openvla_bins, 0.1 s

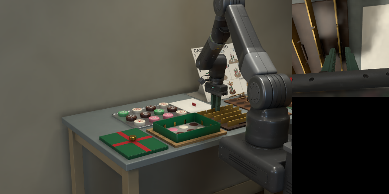R 333 53 2073, 1 96 28, -53 -24 81, 20. Base. Camera 685, -1 -96 -29

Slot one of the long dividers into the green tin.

128 128 128 128 128 128 46 128 128 128
